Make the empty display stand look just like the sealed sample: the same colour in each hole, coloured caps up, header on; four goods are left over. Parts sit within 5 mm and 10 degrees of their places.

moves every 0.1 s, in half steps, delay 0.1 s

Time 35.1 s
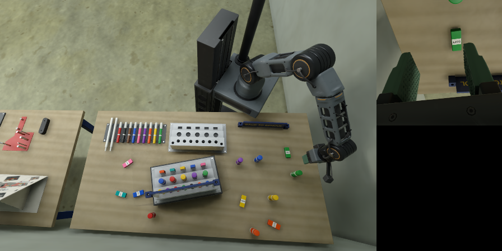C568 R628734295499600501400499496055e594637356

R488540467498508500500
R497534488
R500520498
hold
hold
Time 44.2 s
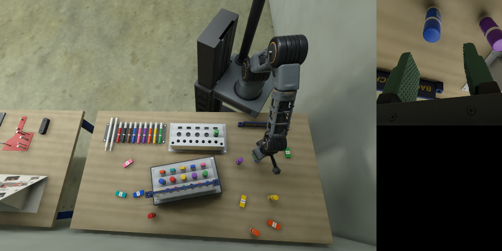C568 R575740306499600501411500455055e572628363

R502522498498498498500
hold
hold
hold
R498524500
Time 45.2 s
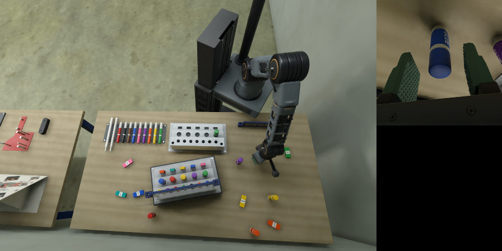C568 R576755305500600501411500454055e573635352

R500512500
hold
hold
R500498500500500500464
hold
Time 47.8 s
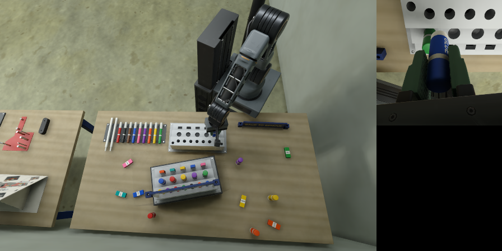C568 R515726333498600495401498485024e558620386

R398520523504512498500
R398526521504512498500
R398530519504512498500
R401532517502512498500
R403534515502512498500
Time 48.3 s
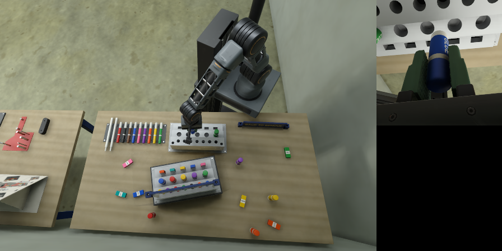C568 R488732339500600499400500497024e542626379

R415536512502510500500
R433538507502508500500
R462538503
R486534501
R498522500
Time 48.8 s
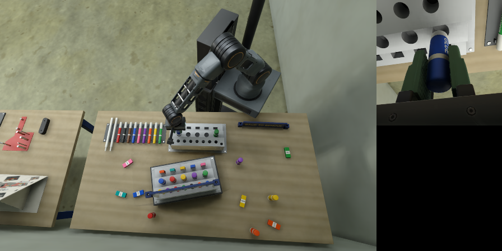C568 R471742341502600500400502504024e526636375

R500508500
hold
hold
R500504500
R500508502
R500514502
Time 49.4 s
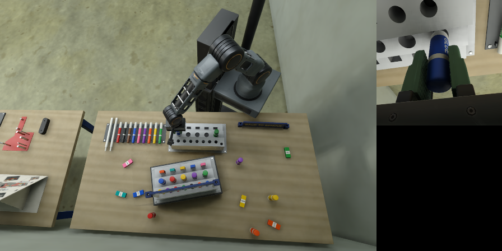C568 R471744341501600500400501504024e525638374

R500520500
R500528500
R500530500
R502522500
R500512500
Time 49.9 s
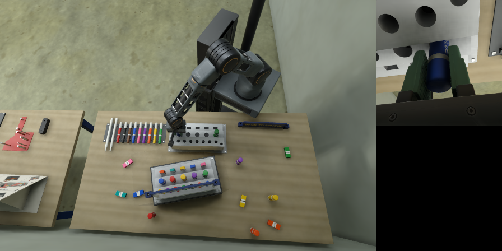C568 R471751341501600500400501504024e522641372

hold
hold
hold
R500500500500500500510
hold
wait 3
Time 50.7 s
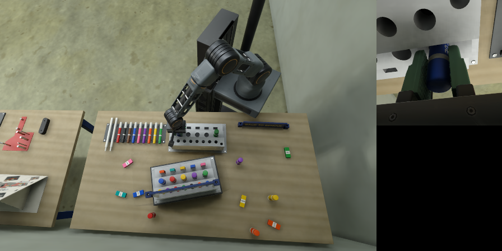C568 R471752341501600500400501504027e522641372

hold
hold
hold
R500478500
R498452498
R500432498
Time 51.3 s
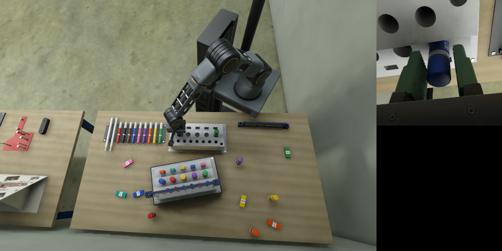C568 R471748341501600500400501504034e522640372

R506428498500500502521
R528438496
R557454492502500500500
R581470488
R597484487
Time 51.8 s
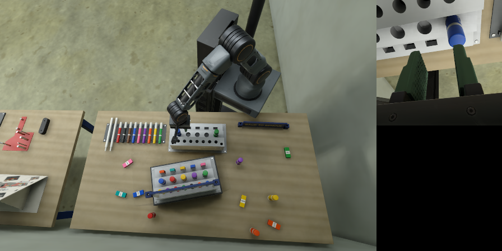C568 R479732340500600500400500504039e533631377

R603494485502500498500
R604500481
R602502477
R602504477
R602504471
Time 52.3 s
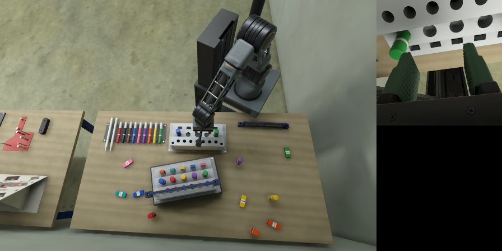C568 R507731335500600502400500504055e548624380

R599506465500500498500
R593506454
R588506444500498498500
R581508431
R573508425500500496500
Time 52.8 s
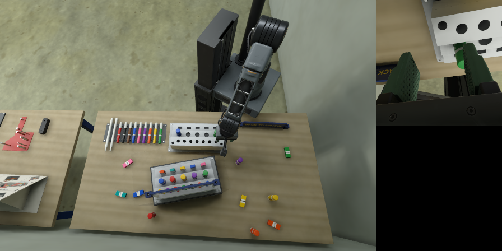C568 R532733323500600502400500503055e558623378

R570508419
R568508417500500498500
R568510417
R566510416
R564508414
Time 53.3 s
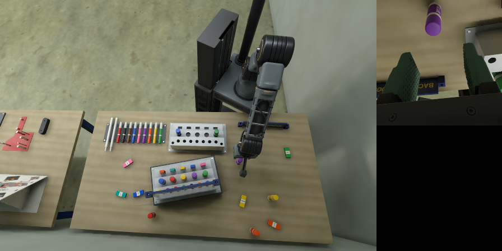C568 R551735302501600503400501503055e562628364

R564508414
R566510414
R566512416
R566510416498500500500
R566510416498502502500
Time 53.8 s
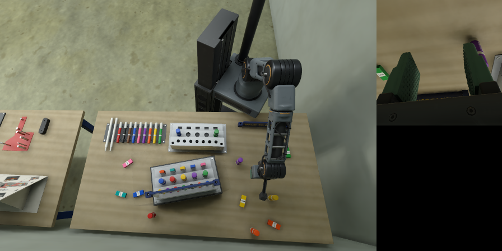C568 R569737279501600503400501503055e568638349

R566510418
R566512422496500500500
R557516432496500500500
R546518447
R526526470
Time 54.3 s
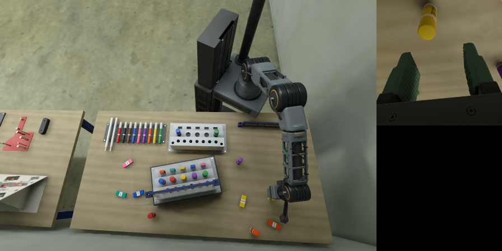C568 R586740259500600502400500504055e577653336

R511530489
R502522498
hold
hold
hold
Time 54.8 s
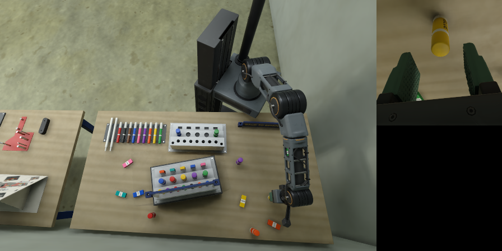C568 R588745257500600501400500504055e578659332

R498524500
R498546500
R498554500
R498546498498500500481
R500536500
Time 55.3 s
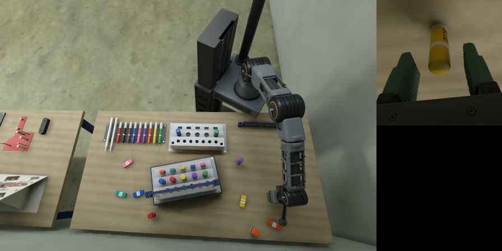C568 R588754257500600501400500504055e579663330

R500524500
R500512500
hold
hold
R500500500500500500464
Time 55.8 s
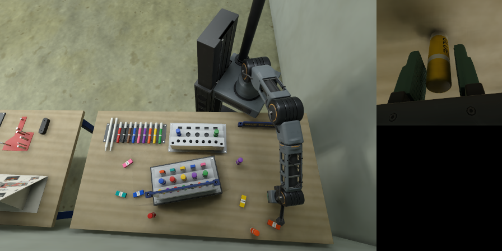C568 R588759257500600500400500504036e579666329

hold
hold
hold
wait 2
R498478502
R493456508
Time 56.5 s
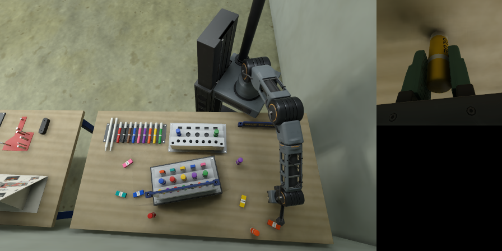C568 R588759257500600500400500504024e579666329

R476448528
R456452549
R445454564502498498500
R441454572
R439456576500498500500
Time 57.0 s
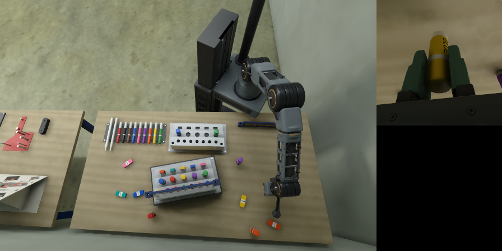C568 R579746266501600500400501503024e574650337

R438458578
R438458578
R438460578
R436464580500500500500
R436468582
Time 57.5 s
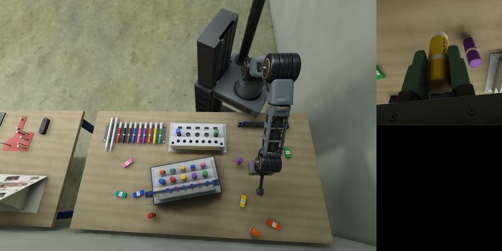C568 R563735287501600500400501502024e566633355

R436474582500498502500
R434478582500498502500
R432484581
R430488581500500502500
R428490577
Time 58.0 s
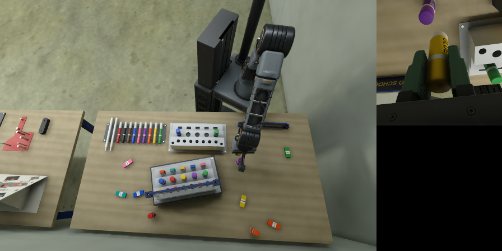C568 R545728309501600498400501502024e562624373

R423494575500502502500
R415500566
R412506560502502502500
R408512554
R406520550504502502500
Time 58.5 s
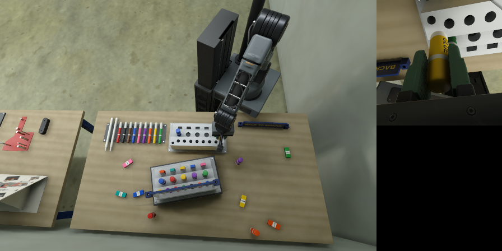C568 R523727329501600497400501503024e558621383

R408530548
R413538542
R428544529502500500500
R447546514
R470544502
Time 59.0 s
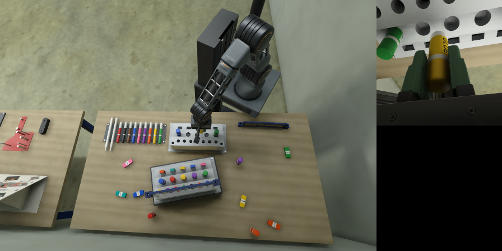C568 R500736340501600499400501504024e545625379

R488538497
R498522498
hold
hold
R500504500
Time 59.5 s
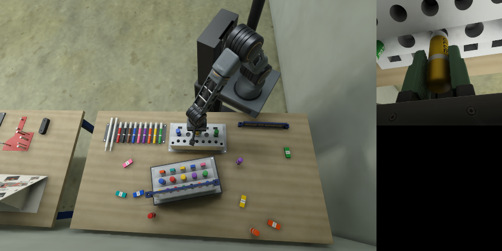C568 R497743340500600500400500504024e539629375

R498508500
R498514500
R500520500
R500528500
R500530500
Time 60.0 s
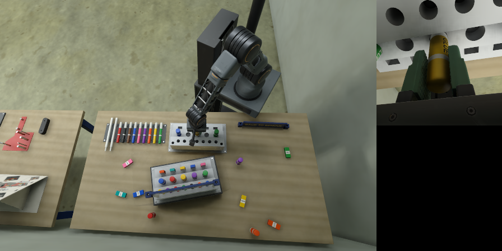C568 R496747340500600500400500504024e537630374

R500522500
R500512500
hold
hold
R500500500500500500510
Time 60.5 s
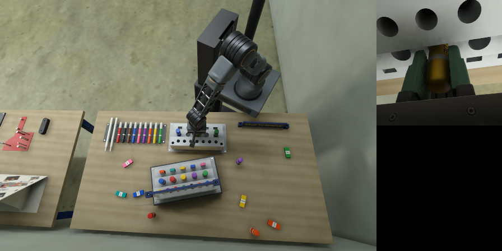C568 R496752340500600500400500504024e534632372

hold
hold
hold
hold
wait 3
R500478498
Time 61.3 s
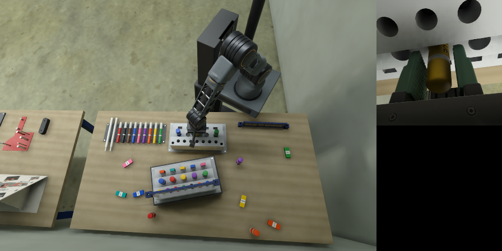C568 R496752340500600500400500504034e534632372

R500452498
R504434500
R510426499500498500521
R525434490500494502500
R541450483500490502500
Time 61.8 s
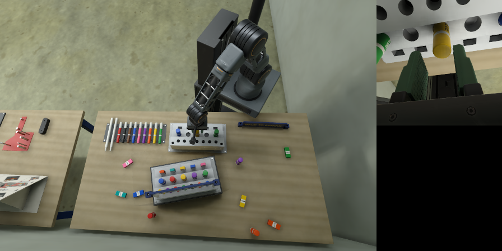C568 R498736340500600499400500503034e542627378

R564472472500484500500
R583488464502480500500
R593502460502478500500
R593510458500478500500
R591514454500478498500
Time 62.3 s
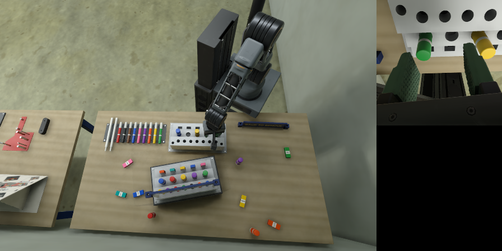C568 R518732331498600500401498486055e554622381

R590516448500478498500
R584518440500478498500
R577518433498478498500
R569520427500478498500
R561522424500478498500
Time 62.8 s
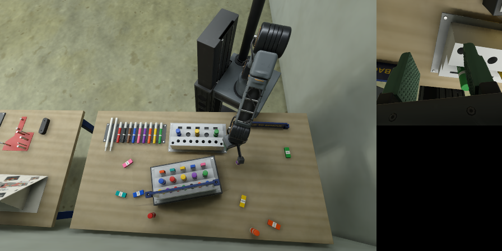C568 R541736315499600500406499465055e559624373

R551524433500482498500
R540526449500486498500
R522530469
R507532488
R500520498
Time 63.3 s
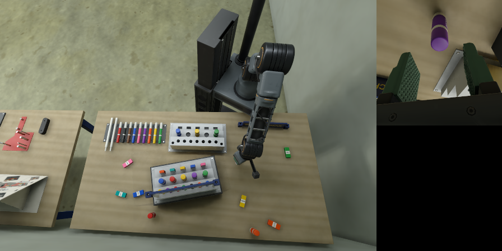C568 R552743302500600501411500454055e562630359

hold
hold
R500524500
R500548500
R500554500
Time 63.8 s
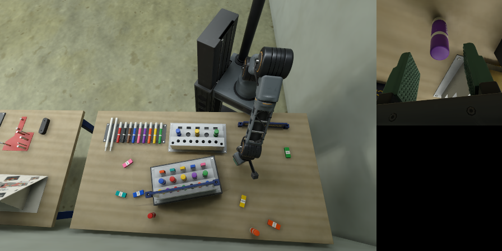C568 R552748302500600501411500454055e561632356

R500548500500500500481
R500536500
R500524500
R500512500
hold
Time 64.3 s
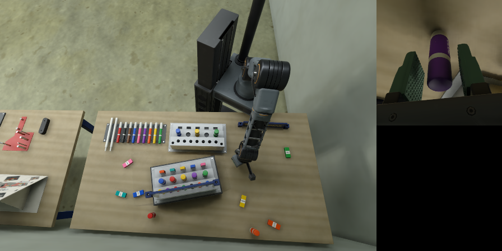C568 R552758302500600501411500454039e560638349

hold
R500498500500500500464
hold
hold
hold
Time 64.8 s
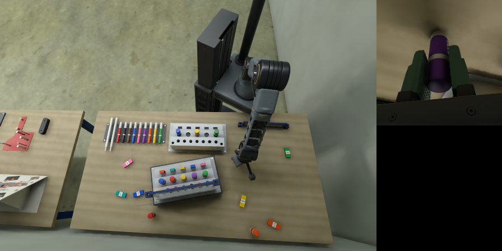C568 R551758302500600501411500454024e560638349

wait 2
R498478502
R496454506500502500500
R483438521498508500500
R469432540498514500500
R458430551498518500500
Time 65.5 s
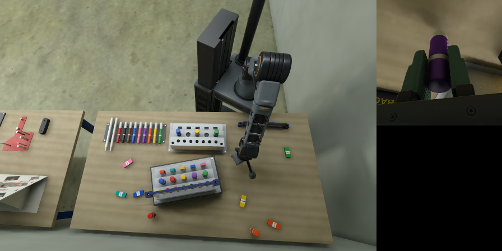C568 R550750304500600500410500456024e560633356

R454430557496520500500
R448434558496520500500
R442440560498520502500
R430454559500522502500
R420468559500524502500
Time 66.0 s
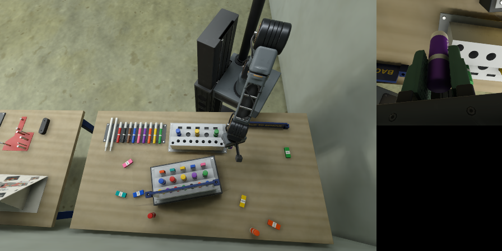C568 R536732319500600496404499474024e560622377

R414486556500524502500
R416504556504524500500
R428524559506522498500
R444540556506520498500
R463550538506516498500
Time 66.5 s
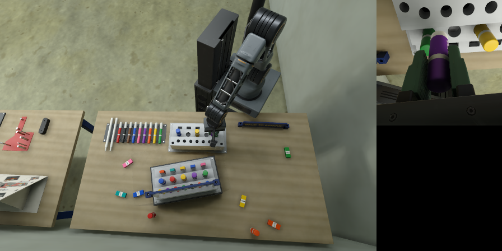C568 R515730335500600498400500495024e555621384

R481556515504510498500
R492550501
R496536498500502500500
R500520498
hold
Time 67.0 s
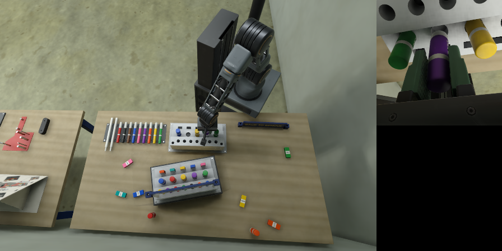C568 R510742340501600500400501504024e546626377

hold
hold
R500504502
R500508500
R500514500
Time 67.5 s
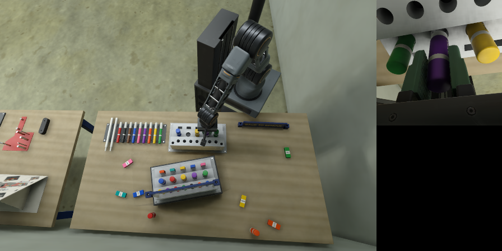C568 R510744340501600500400501504024e545626376

R500520500
R500528500
R500532500
R500522500
R500510500
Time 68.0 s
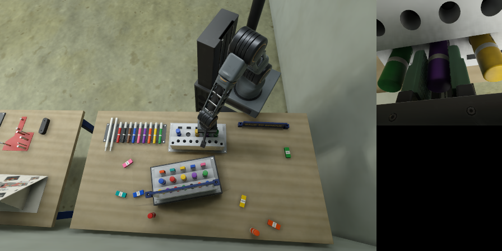C568 R510751340501600500400501504024e542629373

hold
hold
R500500500
hold
R500500500500500500510
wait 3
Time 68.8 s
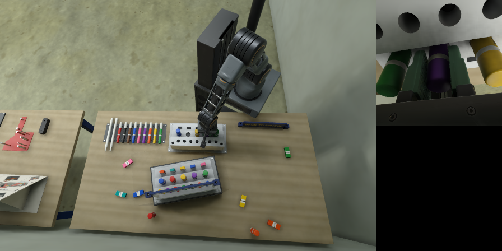C568 R510751340501600500400501504024e541629372

hold
hold
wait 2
R500476502
R498450506
R497432510500500502500
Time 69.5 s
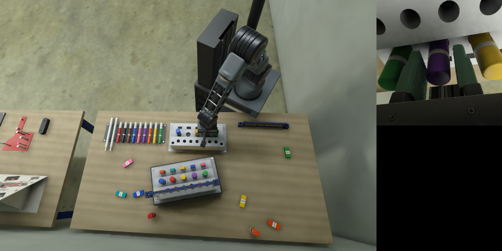C568 R509748340501600500400501504034e542628373

R499428512500500502540
R510440501500502502540
R523460484498504502540
R541486459496504504540
R558510442494506506540
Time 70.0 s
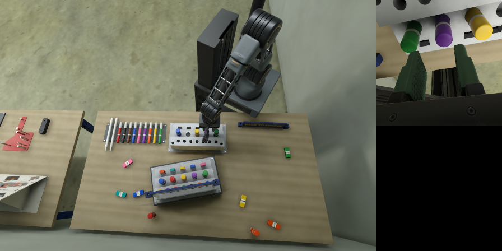C568 R513733339499600499400499506041e553622383

R571524437492508505539
R577530435492508503500
R579530433490508503500
R577526427488508503500
R574522423488508503500
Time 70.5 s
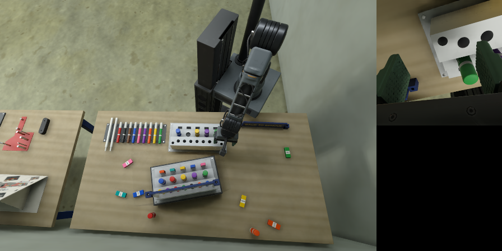C568 R532739321493599492401494513084e557623376

R568518417488508503500
R562516410486508503500
R559514408484508503500
R555514408484508503500
R555514406484508503500
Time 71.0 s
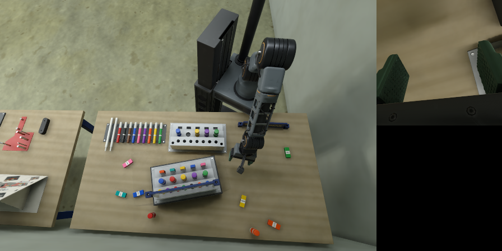C568 R550744298488597480403493522084e563628362

R555514404484508503500
R553514405484508503500
R553514405484506503500
R555516406484506503500
R555516406482508503500
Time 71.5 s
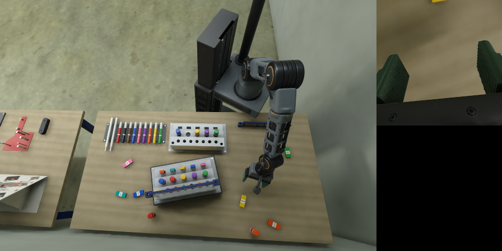C568 R564747272483593468405493530084e570638348

R555516406480508503500
R555516406480508503500
R557516408480508503500
R557518408478508504500
R556518412476508504500
